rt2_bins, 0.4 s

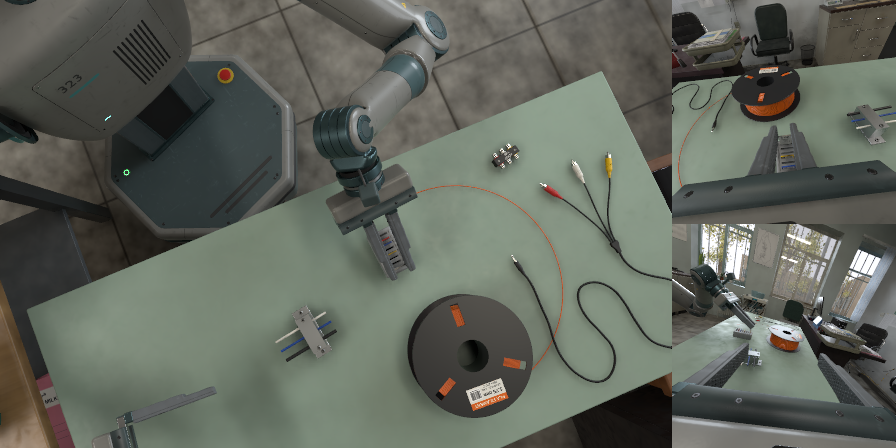R 605 -285 157, 45 88 -15, 89 -43 15, 128. L 626 90 73, 77 -26 -58, -32 -95 0, 23. Camera 563 3 953, -7 7 -99, 72 70 0

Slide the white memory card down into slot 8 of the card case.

0 128 128 128 128 128 128 0 128 128 117 128 128 128 254
